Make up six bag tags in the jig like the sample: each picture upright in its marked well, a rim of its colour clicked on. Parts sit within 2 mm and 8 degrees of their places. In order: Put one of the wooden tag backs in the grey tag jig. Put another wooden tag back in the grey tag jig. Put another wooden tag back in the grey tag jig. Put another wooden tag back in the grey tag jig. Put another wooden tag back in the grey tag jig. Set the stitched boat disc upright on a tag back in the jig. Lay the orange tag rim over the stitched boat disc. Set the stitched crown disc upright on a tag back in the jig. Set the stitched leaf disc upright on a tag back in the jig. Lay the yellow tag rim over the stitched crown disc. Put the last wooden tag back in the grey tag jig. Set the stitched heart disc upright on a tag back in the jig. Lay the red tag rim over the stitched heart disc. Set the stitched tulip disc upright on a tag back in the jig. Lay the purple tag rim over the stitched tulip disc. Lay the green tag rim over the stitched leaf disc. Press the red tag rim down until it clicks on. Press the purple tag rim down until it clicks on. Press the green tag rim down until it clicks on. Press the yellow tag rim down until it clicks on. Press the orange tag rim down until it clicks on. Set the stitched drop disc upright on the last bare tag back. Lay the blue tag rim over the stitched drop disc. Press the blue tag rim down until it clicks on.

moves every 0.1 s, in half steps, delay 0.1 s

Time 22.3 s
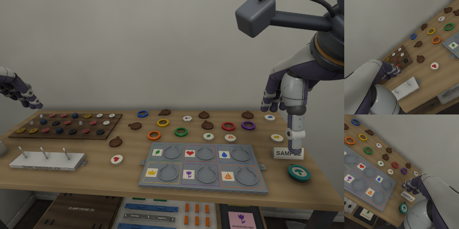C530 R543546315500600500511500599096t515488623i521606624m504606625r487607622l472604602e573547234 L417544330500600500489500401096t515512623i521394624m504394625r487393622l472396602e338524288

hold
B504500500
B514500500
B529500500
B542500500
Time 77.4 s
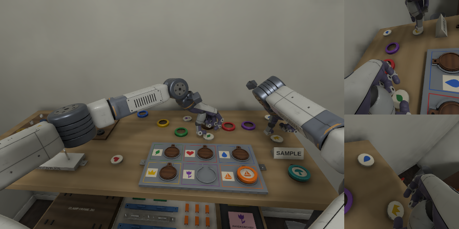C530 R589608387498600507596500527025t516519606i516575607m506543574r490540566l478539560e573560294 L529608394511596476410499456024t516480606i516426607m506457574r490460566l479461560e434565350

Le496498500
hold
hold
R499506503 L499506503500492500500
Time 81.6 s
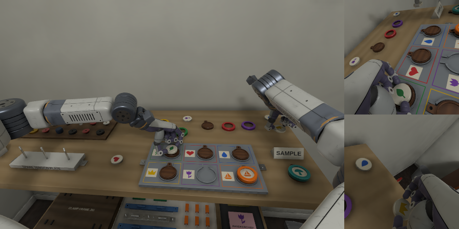C530 R589603388498600507596500527022t517521607i517572608m507544566r490542559l478540554e572558294 L493609372520595476423500437023t517479607i517428608m506456567r491459559l479460554e382561360

L500508500
hold
hold
hold
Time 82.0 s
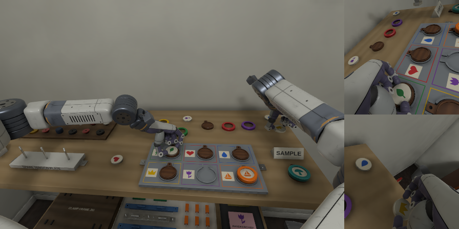C530 R589603388498600507596500527022t517521607i517572608m507544566r490542559l478540554e572558294 L493610372520595476423500437023t517479607i517428608m506456567r491459559l479460554e381562360

hold
R484500494500486500500 Lt500498499i501502499
R464500487500470500500 L500498500t500499500i500501500
R442500477500452500500 L500488500t500502500i500498500
R426500471500440500500 L500476500t499505500i499496500
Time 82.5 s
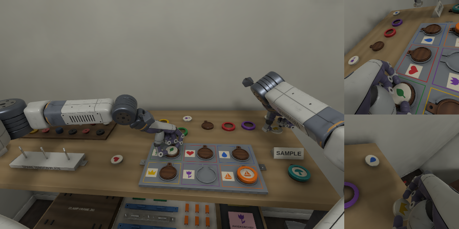C530 R582603385497600506589500545022t517521607i517572608m507544566r490542559l478540554e576559288 L493609372520595476423500437023t517479607i517428608m506456567r491459559l479460554e381561360

R416500467500436500500e527500442 L498466510500494500500t498509505i498490505m500500502r500500502l500500501
R416498467500436500500e522498451 L496464521501486502500m500501505r500501504
R414500468498434501500e518498455 L492476536503478501500m500501505r500501504l500501502
R415500470499434503500 L490490546503474501500m500500505r499500504
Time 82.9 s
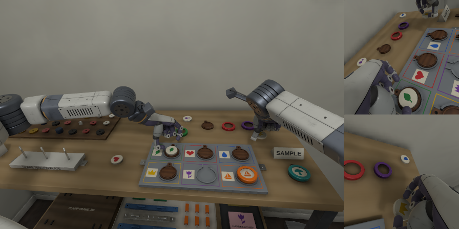C530 R564603378495600504558499581022t517521607i517572608m507544566r490542559l478540554e581559278 L492603377521595479429500430036t515488611i515418613m506457571r491460563l479460555e381557360

R417500469499434503500 L488500551501472502500m500500503r500500502l500500502
R417500469500434500500 L488500553500472500500r500500502l500500502e504488500
R417500469500434500500 L488502553501470502500m500500501
R414500468501434502500 L488500553501470502500r500500501l500500502
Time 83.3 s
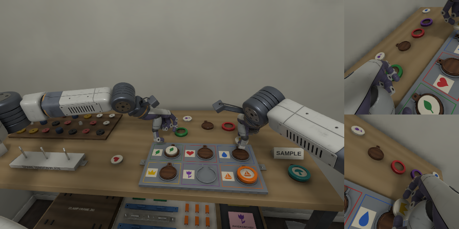C530 R546603372494600501513500599022t517521607i517572608m507544566r490542559l478540554e582560272 L490603388525596484445500416036t515488612i515418613m506457574r490460565l478460557e382556360

R415500470499434503500 L488500553501470502500
R417502469498436501500 L488500553503472501500
R415500470500434500500 L488500551503472501500l500500501
R415500470500434500500 L488500551501470502500
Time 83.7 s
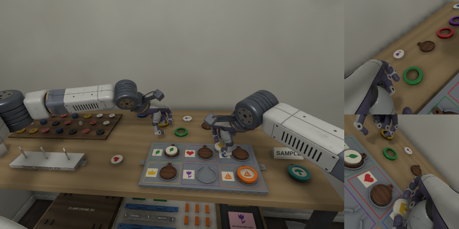C530 R528603365494600498466500594022t517521607i517572608m507544566r490542559l478540554e582561273 L487603400527596490464500407036t515488612i515418613m506456574r490460566l478460559e384555360

R415500470498436501500e491498530 L488500551501470502500
R415502470498436501500 L488500553501470502500
R415500470501434502500 L488500553501470502500e524490500
R416500467500434500500 L488502553501472502500
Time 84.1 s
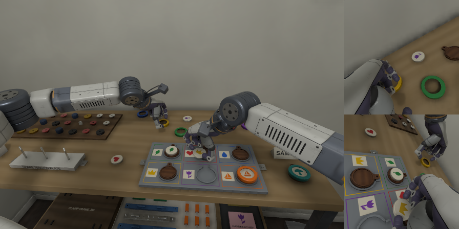C530 R510603358496600495426500567022t517521607i517572608m507544566r490542559l478540554e579562280 L485603411527596496485500401036t515488612i515418613m506456574r490460566l478460559e389554361

R416500467500434500500 L488506553501472502500
R417502471498436501500 L489512551501472502500
R430512476498446501500 L490520542501476502500
R451520482500462500500 L493528529501482502500
